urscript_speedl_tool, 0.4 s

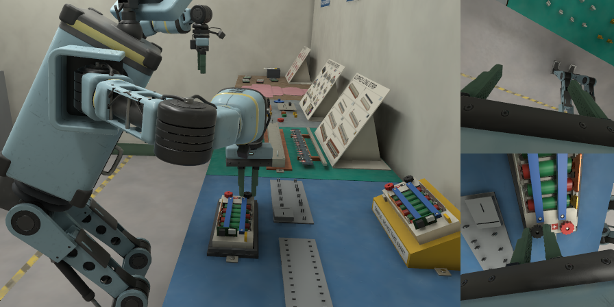R 51 405 899, 0 100 0, -100 0 -4, 20. L -113 186 1604, 0 100 0, 16 0 -99, 110. Base. Camera 1257, 1 32 95, 100 -2 0

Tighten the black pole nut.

speedl(in_tool([0.000, 0.000, -0.001, 0.00, 0.00, -1.22]), a=5) # right
rq_move(175) # right
speedl(in_tool([0.000, 0.000, 0.000, 0.00, 0.00, 0.00]), a=5) # left
rq_move(0) # left
set_base([0.000, 0.000, 0.000])
